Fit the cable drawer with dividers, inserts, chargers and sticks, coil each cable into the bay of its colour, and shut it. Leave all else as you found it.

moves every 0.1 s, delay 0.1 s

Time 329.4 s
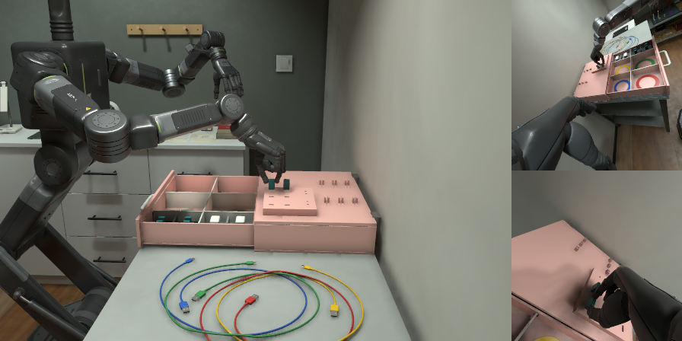C518 R508599537505600499600495494005t515531625i515560626m506543574r490540566l479539560e414559498 L469561650500600500447500585096t515512623i521394624m504394625r487393622l472396602e412556715

Ri502489496m501500497r500500497l501501497
Rm501500497r500500497l501501497
Rm500500497r500500497
Rm500500497r500500497l500500498
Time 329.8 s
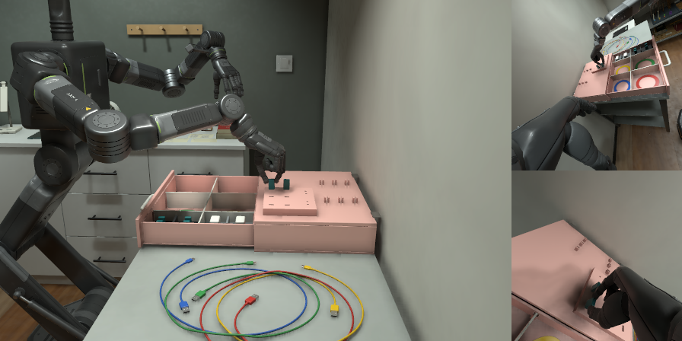C518 R508599537505600499600495494004t515532624i516559625m507544570r490540562l479540556e414559498 L469561650500600500447500585096t515512623i521394624m504394625r487393622l472396602e412556715

hold
R499498500m500500497r500501497l500500498
R499492500
R496486499m500500497l500501498
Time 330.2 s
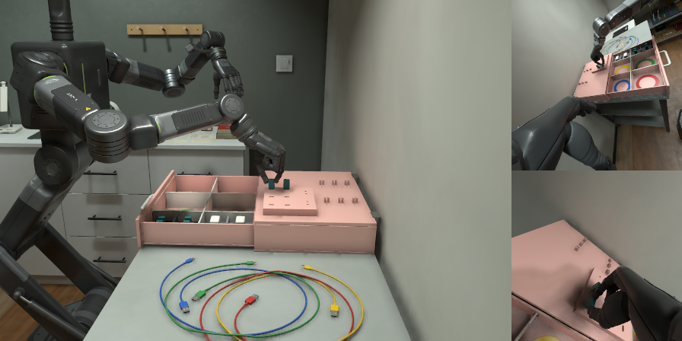C518 R508598537505600499600495494004t515532624i516559625m507544566r491541558l479540553e414559498 L469561650500600500447500585096t515512623i521394624m504394625r487393622l472396602e412556715

R484483495m500500497r499501498
R469487489500499500500
R455496484
R447506481t502513496m500501499r500502499l500501499
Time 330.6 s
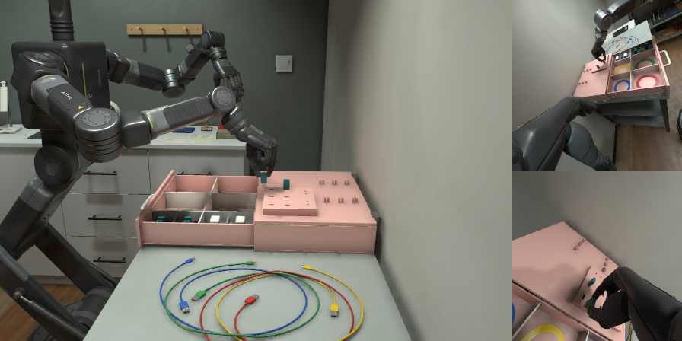C518 R501593535506600499600494495004t515532624i516559625m507544563r490542556l478541552e410558493 L469561650500600500447500585096t515512623i521394624m504394625r487393622l472396602e412556715

R443512480501499500500
R442513480
R443513480500499501500
R443514480500499501500
